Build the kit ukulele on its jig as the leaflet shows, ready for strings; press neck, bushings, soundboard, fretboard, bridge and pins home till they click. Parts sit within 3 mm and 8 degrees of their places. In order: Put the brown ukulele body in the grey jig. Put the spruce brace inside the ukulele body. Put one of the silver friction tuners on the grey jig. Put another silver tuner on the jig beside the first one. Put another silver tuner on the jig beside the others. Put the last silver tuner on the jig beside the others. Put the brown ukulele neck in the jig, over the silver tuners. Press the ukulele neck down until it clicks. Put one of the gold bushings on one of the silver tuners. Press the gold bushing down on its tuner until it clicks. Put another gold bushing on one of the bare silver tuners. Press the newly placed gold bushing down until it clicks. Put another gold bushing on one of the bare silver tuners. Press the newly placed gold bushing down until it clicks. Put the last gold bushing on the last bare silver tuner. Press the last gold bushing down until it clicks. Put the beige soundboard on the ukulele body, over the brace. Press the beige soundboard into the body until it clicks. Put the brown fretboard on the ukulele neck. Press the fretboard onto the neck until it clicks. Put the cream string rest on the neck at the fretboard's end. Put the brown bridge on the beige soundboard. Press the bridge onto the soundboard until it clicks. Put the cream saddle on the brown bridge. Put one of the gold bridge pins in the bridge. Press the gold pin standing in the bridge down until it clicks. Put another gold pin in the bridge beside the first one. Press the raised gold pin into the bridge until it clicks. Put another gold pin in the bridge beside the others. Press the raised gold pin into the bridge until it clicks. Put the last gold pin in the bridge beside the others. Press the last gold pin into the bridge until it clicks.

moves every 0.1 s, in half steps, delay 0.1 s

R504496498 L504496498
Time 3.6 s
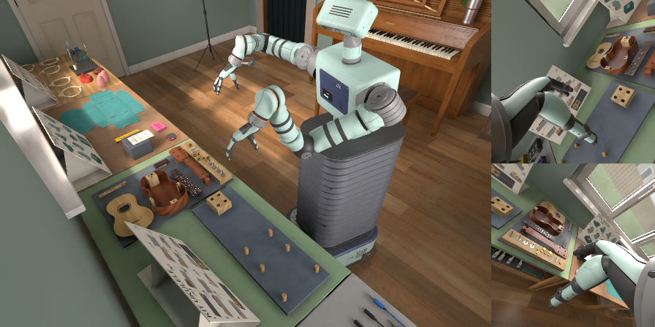C541 R470668571500600500408500461081t513490603i518589604m503590605e516646647 L488665457500600500592500539081t513510603i518411604m503410605e544682482

L502496498
L498488496498502504500
L495476491495504509500
L491464489492508515500
L488452486488512519500e498492437
L486444484483516520500e500488419
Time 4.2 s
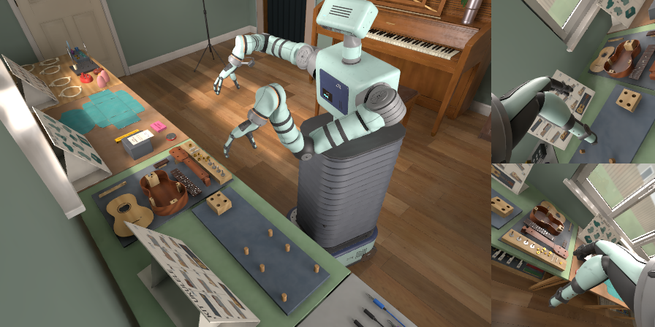C541 R471668571500600500408500461081t513490603i518589604m503590605e516646647 L486660455494600496593507535081t513510603i518411604m503410605e543681477

L488438486481522522500e505482408
L489436491477526521500e511474397
L495442495476528519500e520466388
R502498500 L500454498474532513500e530460383
L504470497473534507500e541450378
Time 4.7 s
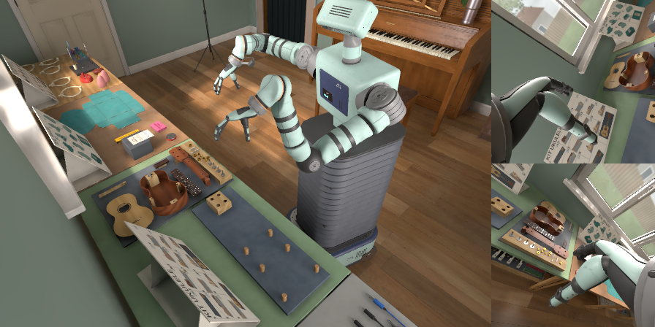C541 R471668571500600500408500461081t513490603i518589604m503590605e516646647 L481645452473594479595529512081t513510603i518411604m503410605e545675452

L511488491476532499500e555440380
L522506483481530490500e568432385
L532524472486528482500e581428395
L543538459491522479500e592426406
L553544446499514474500e602422420
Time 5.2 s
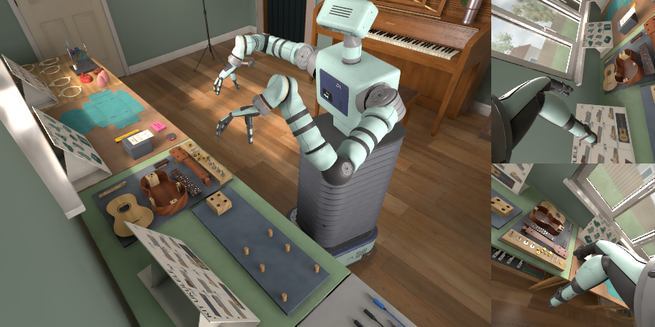C541 R470668571500600500408500461081t513490603i518589604m503590605e516647647 L484644448470589467595524478081t513510603i518411604m503410605e561658421

L562548435507506473500e609420435
L571544428513498473500e615422450
L578540425517490476500e611426467
L580530425523484481500e607436481
L579522431524482487500e603442494
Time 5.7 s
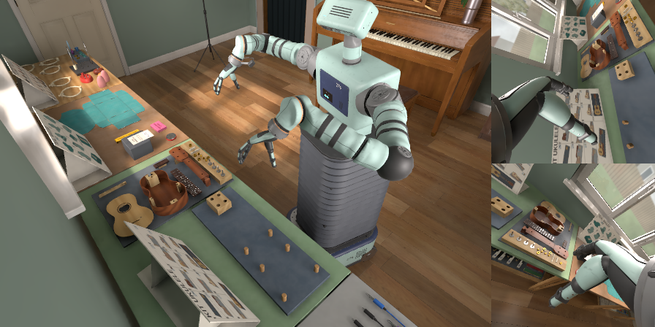C541 R470668571500600500408500461081t513490603i518589604m503590605e516647647 L502657431491596473597503476081t513510603i518411604m503410605e592636405

L574514436523478491500e592446503
L567506444523476495500e579456510
L558502453520478498500e567468512
L547500461516482500500
L536498472512486501500
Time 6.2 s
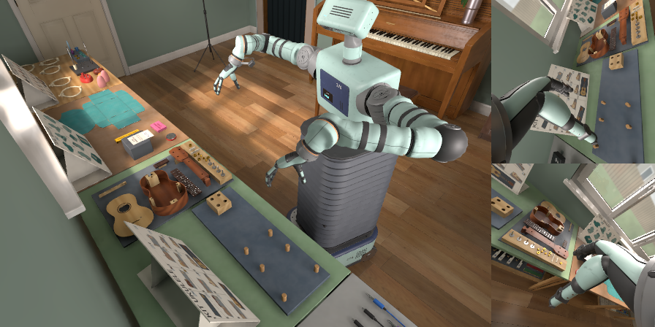C541 R471668571500600500408500461081t513490603i518589604m503590605e516647647 L522662415501600494600499496081t513510603i518411604m503410605e617623406

L524498483506490501500
L513496492502494500500
hold
hold
hold
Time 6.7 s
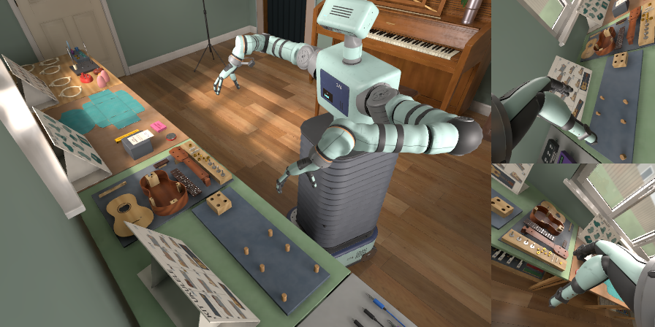C541 R471668571500600500408500461081t513490603i518589604m503590605e516647647 L527662410500600500600500505081t513510603i518411604m503410605e624621408

hold
L504496502
L504494502
hold
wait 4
Ri501500500m501500500
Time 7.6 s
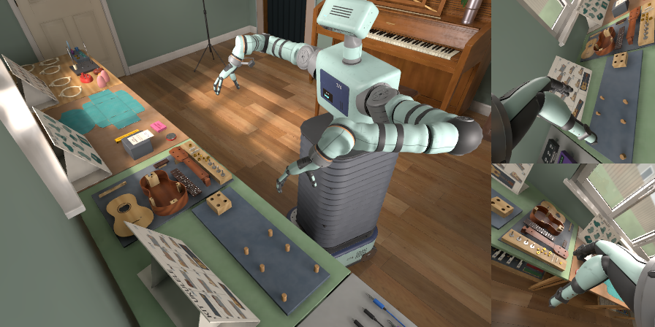C541 R471668571500600500408500461081t513490603i518589604m504590605e516647647 L527661411500600500600500504081t513510603i518411604m503410605e624621408

Ri502500500m502500500
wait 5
B500498502
B501493507
B502485515
B503476523
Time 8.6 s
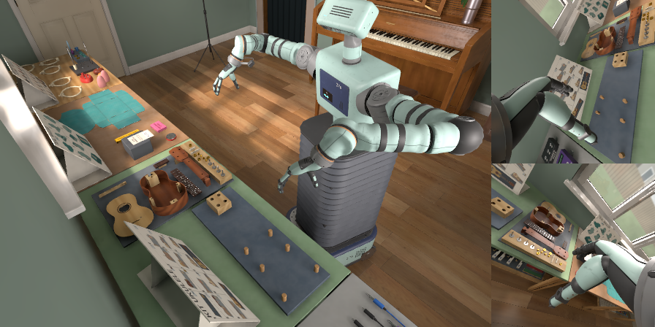C541 R470667570500600500408500460081t513490603i520589604m505590605e514647647 L529662411500600500600500506081t513510603i518411604m503410605e624621409

B505467531
B506459539
B507453546
B509447551
B510442556
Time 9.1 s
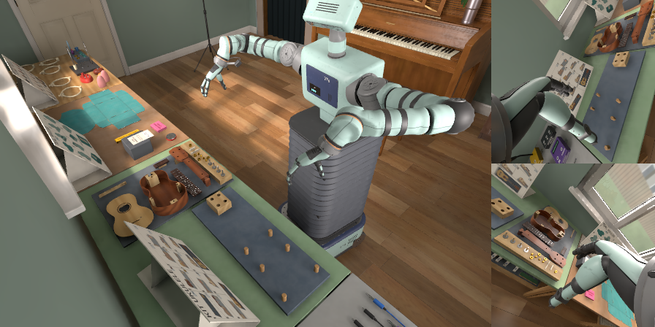C541 R454668570500600500415500447081t513490603i520589604m505590605e491647652 L536661420500600500598500520081t513510603i518411604m503410605e630621429

B510438560
B511435564
B512433565
B512433565
L500498502 B512433566
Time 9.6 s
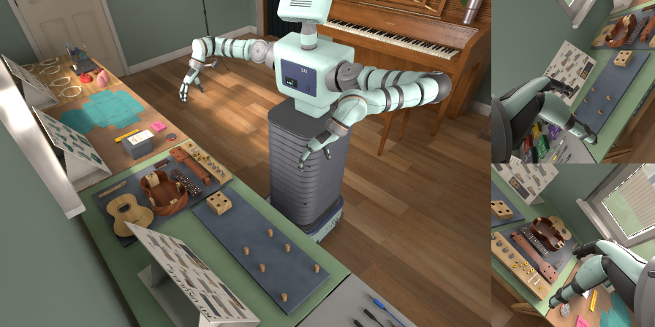C541 R430668563500600500430500428081t513490603i520589604m505590605e447647651 L545661437500600500590500543081t513510603i518411604m503410605e635621468

B512434564
B511437561
B510441558
B509446553
B508452547
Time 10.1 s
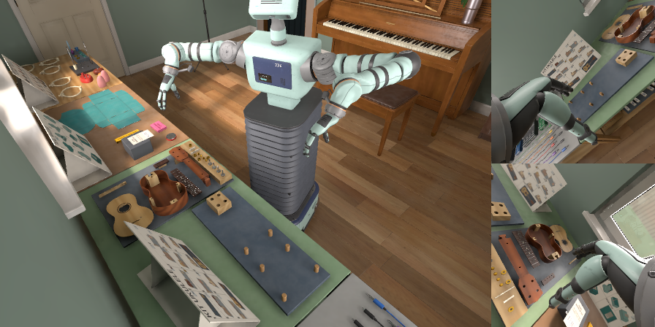C541 R408668550500600500449500414081t513490603i520589604m505590605e403647640 L549661456500600500578500563081t513510603i518411604m503410605e630621507

B506458541
B505465534
B504473526
B502482517
B501490509
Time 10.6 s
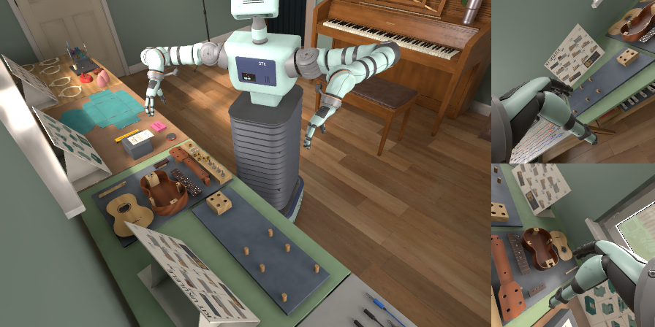C541 R397668541501600500461500408081t513490603i520589604m505590605e378647628 L549661466501600500568500573081t513510603i518411604m503410605e622621530

hold
hold
hold
hold
hold
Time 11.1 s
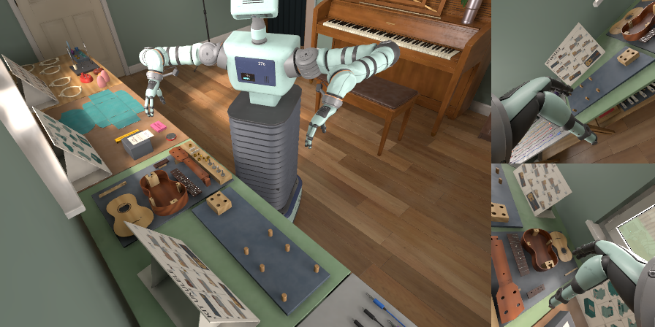C541 R397668540500600500462500408081t513490603i520589604m505590605e375647626 L550662467500600500568500574081t513510603i518411604m503410605e621621533

R495498495500492500500t500502501i500495501m500497500
R492498487500482500500t500508501i500489501m500492500
R489498478500474500500t500512501i500486501m500488500
R487496472498470500500t500512501i500489500m500488500
R484496468498466500500i500496500m500494500
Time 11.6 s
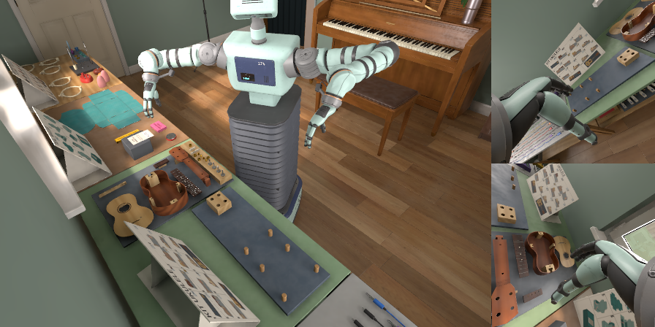C541 R395668536500600501476501403068t513497604i520576606m505580605e376651624 L550661467500600500568500574081t513510603i518411604m503410605e621621532

R482498468500464502500t500505499i500498500m500495500
R484498468500464502500t500502498e505534456
R484498468498464500500t500503500i500494499m500493499e508532455
R484502468498466500500t500499500i500499500m500498500e508526455
R484506470500466502500t500507500i500497500m500496500e510524455
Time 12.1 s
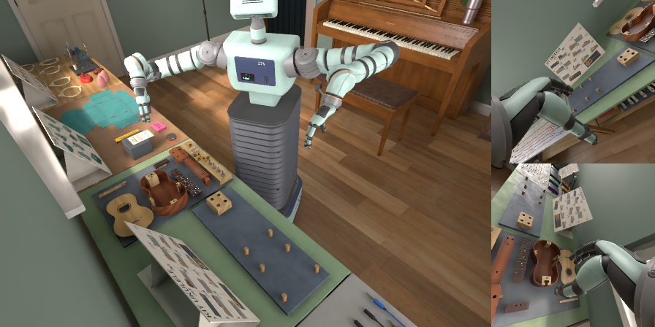C541 R390668527501600500511500401052t513506605i520570605m505571605e377659614 L550661467500600500568500574081t513510603i518411604m503410605e621620532

R484514470500464502500t500500499i500503500m500502500e512522453
R484522468498464500500i500502500m500502500
R484536468498464500500t500497500
R484546468500466502500
R486552470500466502500
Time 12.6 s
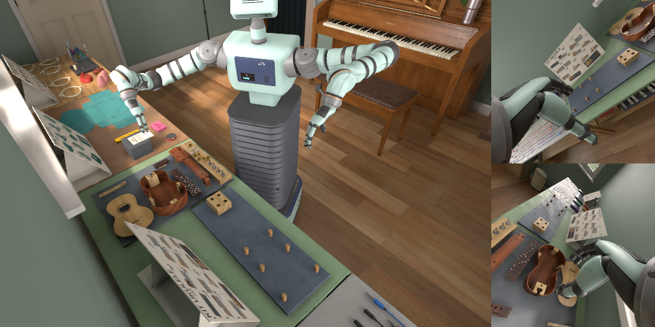C541 R385676517501600500544500410054t513506604i520573605m505573605e380666601 L550661467500600500568500574081t513510603i518411604m503410605e621620533

R485554472498468502500
R489544478498476502500
R494528487500484502500
R497512494500492502500
hold
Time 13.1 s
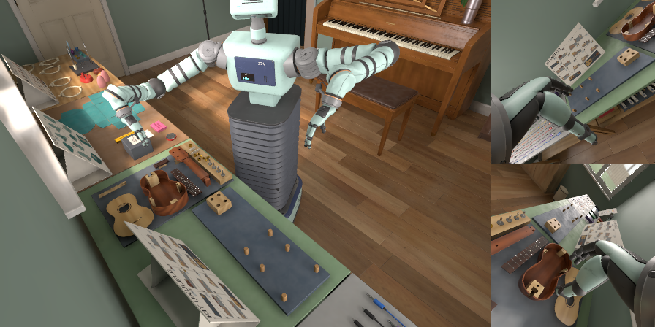C541 R382688510500600500564500423054t513506605i520573605m505573605e385670591 L550661467500600500568500574081t513510603i518411604m503410605e621620533

R502496502500500500500
hold
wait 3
R500496504
R499494506
hold
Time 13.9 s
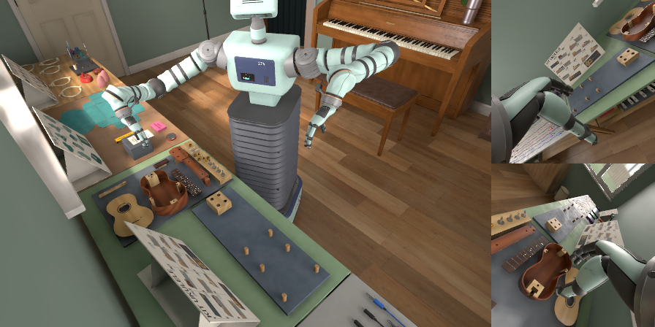C541 R382688510500600500564500423054t513506605i520573605m505573605e385670591 L550661467500600500568500574081t513510603i518411604m503410605e621620533

hold
hold
R500502500 L500502502
R500512500e494508499 L500512502e497518494
R502526502e485518504 L500526500e497534492
R500538502e483528506 L500538500502500500500e497544492
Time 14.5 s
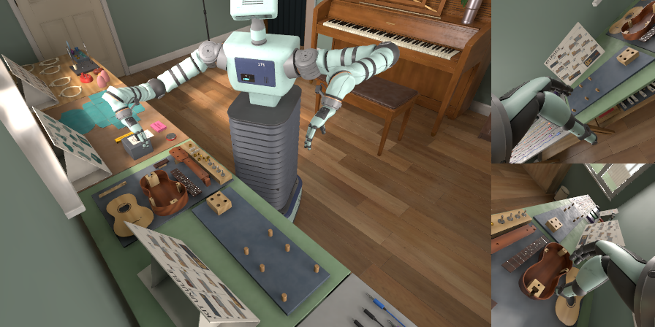C541 R382690511500600500564500423054t513506605i520573605m505573605e384671591 L550664467500600500568500574081t513510603i518411604m503410605e621622532

R498546500e483532504 L500544500e497542494
R500548500500500498500e485536504 L500548500e497540496
R502542502e486536502 L500542502e497538496
R500536504e486536500 L502536502e496534498
R500536504e486536500 L502536502e494534497
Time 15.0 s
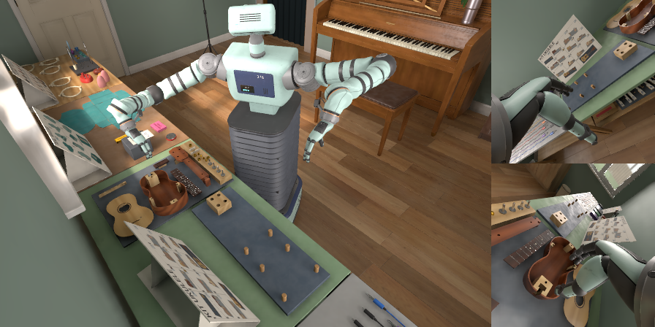C541 R382703510501600501564500423054t513506605i520573605m505573605e380680594 L550677466500600501568499573081t513510603i518411604m503410605e621632532

R500538502e486538498 L502538502e494534497
R502538500e486536498 L500536502e494532497
R502536502e486534498 L500534502e492528499
R500534504500500500500e486534498 L502536504e490526501
R500534504e486536498 L502536504e490524503
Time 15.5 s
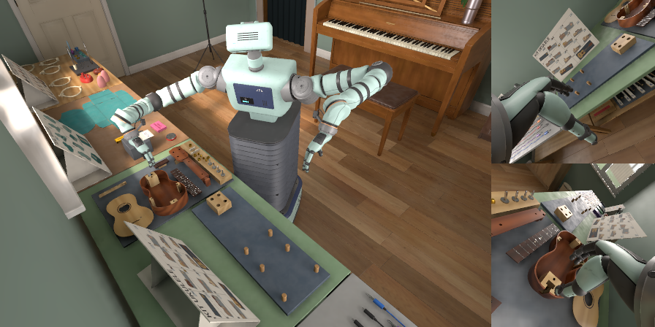C541 R382715510500600501564500423054t513506605i520573605m505573605e376690595 L549689466500600501568499574081t513510603i518411604m503410605e619640533

R502534502e486534498 L502534502e488524503
R502532502e486530498 L502532502e485522504
R502528502e486528500 L502530504e485522506
R502522504e486524500 L501522506e485522510
R502510504498500500500e486516500 L503510506498500500500e487520510
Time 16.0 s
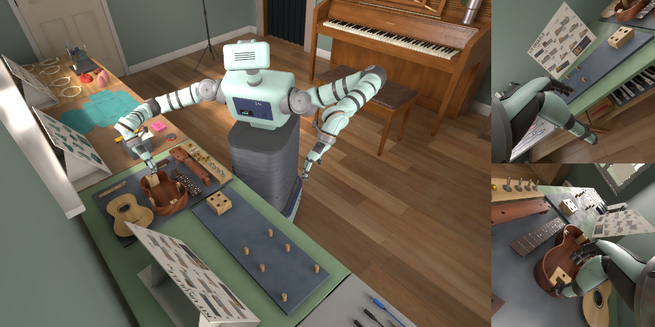C541 R382725510500600501564500423054t513506605i520573605m505573605e371699596 L550699466500600501568499574081t513510603i518411604m503410605e616645536

R502496504e492502499 L503498504e493510505
hold
hold
hold
hold
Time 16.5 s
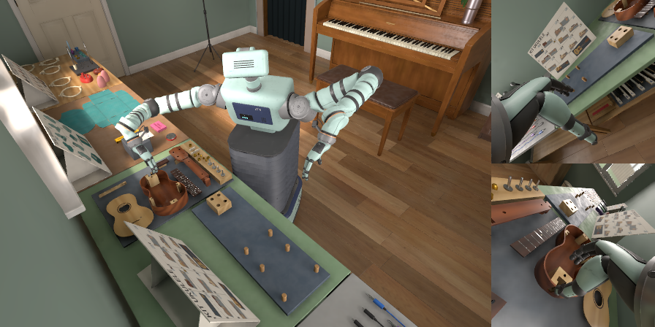C541 R382724511500600500564500423054t513506605i520573605m505573605e370699597 L550699467500600499568500574081t513510603i518411604m503410605e614647539

R498522498500498502500
R498540498
R498540500
R500532500
R502530502
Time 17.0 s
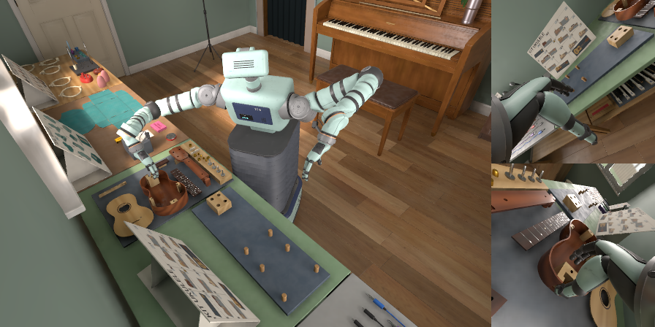C541 R381732510500600500565500424054t513506605i520573605m505573605e370703597 L550699467500600500568500574081t513510603i518411604m503410605e614647539

R502526502
R500514502
hold
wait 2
R504496502t500505500i500495500m500494500
R504494502t500511500i500489500m500489500
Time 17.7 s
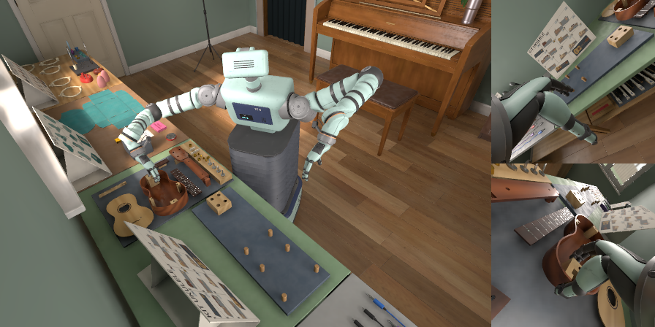C541 R381737510500600500565500424054t513506605i520573605m505573605e371706598 L550699467500600500568500574081t513510603i518411604m503410605e614647539

Rt500511500i500488500m500488500
Rt500500499i501500500m500499500
Rt500508498i500497499m500497499
Rt502521495i499491498m500491497
Rt503533490i498483496m500484495
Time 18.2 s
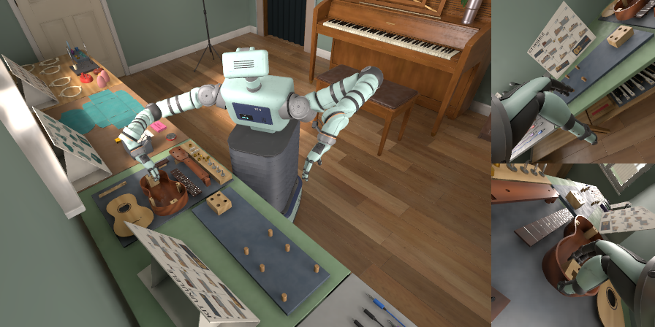C541 R382737510499600500565500424038t513514604i520565605m505564605e371706598 L550699467500600500568500574081t513510603i518411604m503410605e614647538

Rt503531490m499484495
Rt503532489i498483496m499483494
hold
Ri499483496
Rt503530489i499484496m500484495
Rt502528491i499485497m500486496
Rt502526492i499487497m500487496
R502496502t502523493i499488497m499488496
R502484502t501521495i499489498m499489497
R502472502t501520495
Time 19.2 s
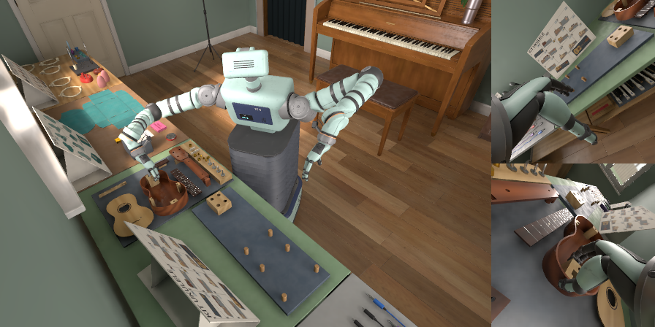C541 R382737510500600500565500424033t513517604i520562605m506562605e371706598 L550699467500600500568500574081t513510603i518411604m503410605e614647538

R500466502i499490498
R502464502t501519495m500489497
R506460503
R510456503t502522495i499488498m500487496
R528446505t502524493i498487497m499486495
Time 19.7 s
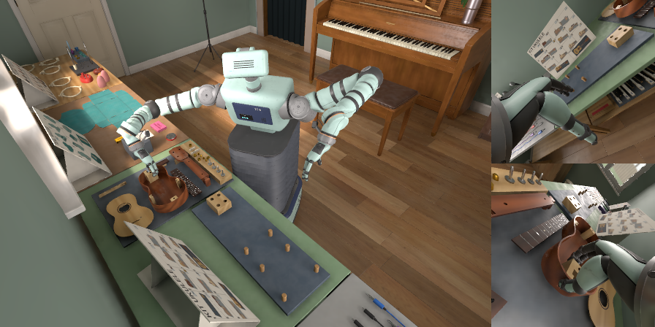C541 R382729510499600500565501424034t512517604i520563605m506563606e370701597 L550699467500600500568500574081t513510603i518411604m503410605e614647539

R547442510t503525493
R565454514t503524493
R573474515i499487497
R563488512
R543494507
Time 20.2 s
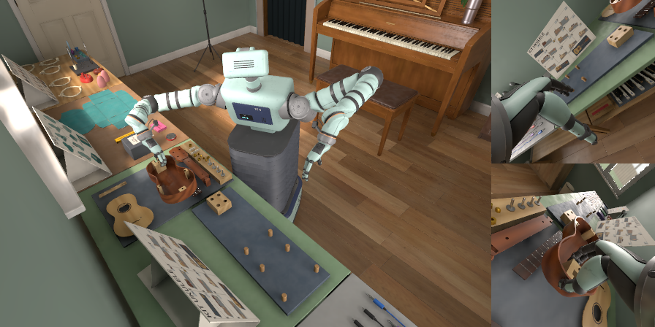C541 R396717513499600500565501424033t513517604i520563605m505562606e369694598 L550699467500600500568500574081t513510603i518411604m503410605e614647538

R524496505
hold
R502496502498500498500
R500496502t502523494i499488497m500487495
B500500501
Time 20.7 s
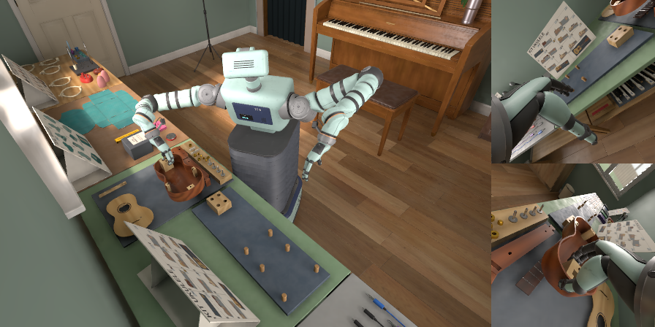C541 R402717514499600500565501424033t513517604i520563605m505562606e369694598 L550699466500600500568500574081t513510603i518411604m503410605e614647538

B502503508
Rt502522495m499488496 B506509521
Ri499489498 B510515536
B513521549
Rt502522494 B515526559
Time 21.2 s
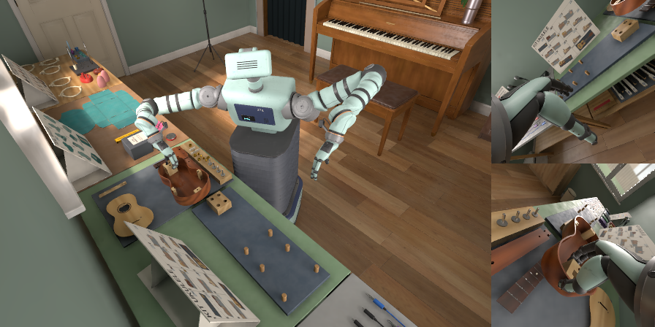C541 R410717504500600500569500428034t513516604i520562605m505562606e373694585 L561699466501600499563500578081t513510603i518411604m503410605e621647541

B517529566
B518530570
B518530570
Rt502523493i499487497m500487495 B517528566
B515525558
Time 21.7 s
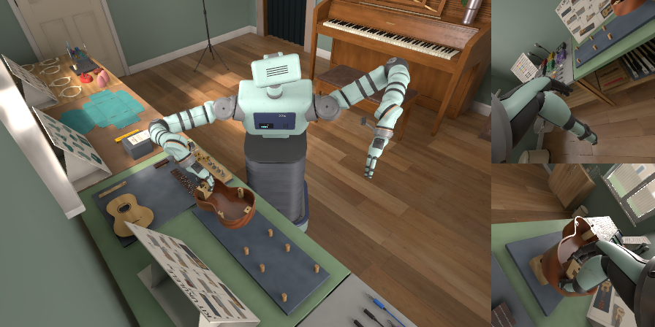C541 R452717467500600500585500447033t513517604i520563605m505563606e395694537 L607699468500600500542500591081t513510603i518411604m503410605e646647557

B513521548
B509515536
B505509521
hold
Rt502523494
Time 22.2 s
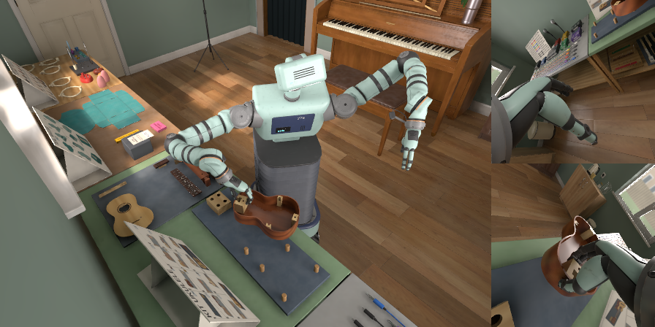C541 R484717450499600500593501462033t513517604i521563605m506563606e415694510 L637700477500600500526500596081t513510603i518411604m503410605e660647571

hold
hold
hold
R502496502t502522495i498489498
Rt502521495m499488496
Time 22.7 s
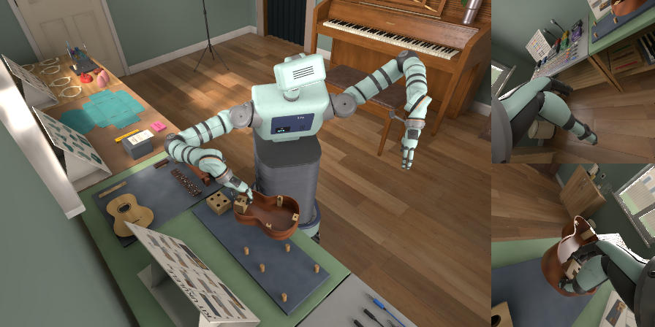C541 R483717450500600500593500462033t513517604i521562605m506562606e416694510 L637699477500600500526500596081t513510603i518411604m503410605e661647570

hold
hold
hold
R510496487498508500500
R520496468496516498500t502523494i499488497m500487495
